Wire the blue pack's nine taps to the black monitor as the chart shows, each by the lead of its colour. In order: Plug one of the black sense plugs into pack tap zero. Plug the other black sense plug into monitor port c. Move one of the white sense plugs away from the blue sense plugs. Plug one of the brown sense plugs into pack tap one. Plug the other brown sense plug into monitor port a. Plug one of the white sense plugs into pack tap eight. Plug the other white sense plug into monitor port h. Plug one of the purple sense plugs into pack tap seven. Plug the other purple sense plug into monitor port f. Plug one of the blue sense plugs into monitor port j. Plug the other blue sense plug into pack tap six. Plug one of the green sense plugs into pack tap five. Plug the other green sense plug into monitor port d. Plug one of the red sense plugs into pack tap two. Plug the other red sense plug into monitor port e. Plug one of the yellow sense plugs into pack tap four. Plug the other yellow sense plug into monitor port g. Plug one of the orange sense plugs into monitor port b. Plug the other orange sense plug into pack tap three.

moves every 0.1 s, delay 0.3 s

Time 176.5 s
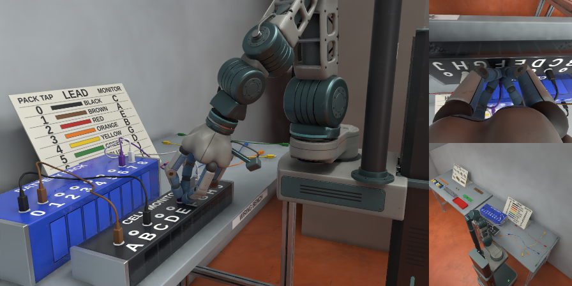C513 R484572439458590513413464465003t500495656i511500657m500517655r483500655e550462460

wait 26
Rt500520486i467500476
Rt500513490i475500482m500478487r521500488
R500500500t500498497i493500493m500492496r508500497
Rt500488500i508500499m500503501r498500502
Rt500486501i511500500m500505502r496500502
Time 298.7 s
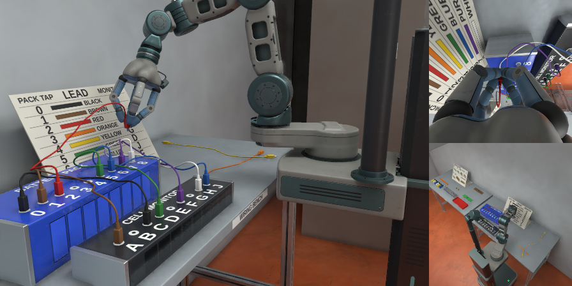C513 R444539496472590467527474407005t500492657i509500659m500516656r482500656e528462511

R504452474500513505500
R506454471499513505500
R508457469498513505500
R511460466496513505500
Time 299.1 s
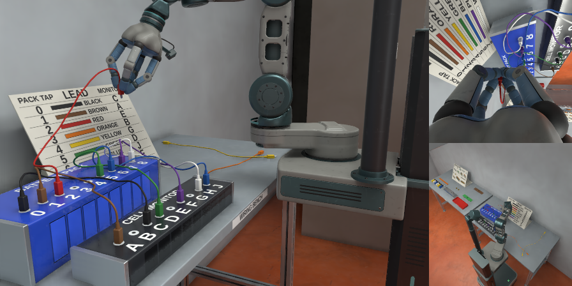C513 R444517488459588474510476403005t500492657i509500659m500516656r482500656e540461504

R513465463495513504500
R517474460494513502500
R521484456494512501500
R524497455494511500500
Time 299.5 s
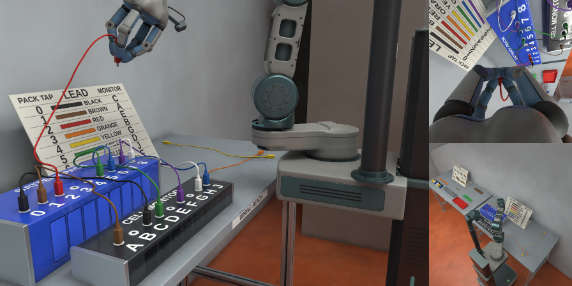C513 R447498475448583481492473404005t500492657i509500659m500516656r482500656e548462497

R525509456493511498500
R524522460494512497500
R522530465496512497500
R522537469498512498500
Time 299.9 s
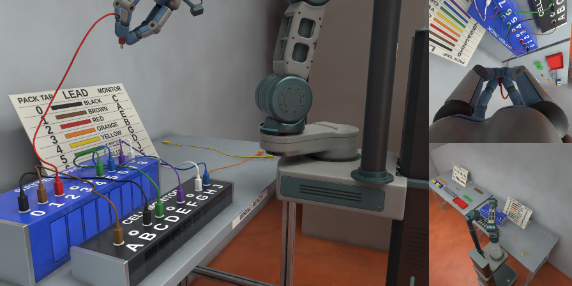C513 R455491457444581483476464410005t500492657i509500659m500516656r482500656e557463486

R520542474499512497500
R518546478500513497500e508497483
R516548481501513498500
R513550484502513499500
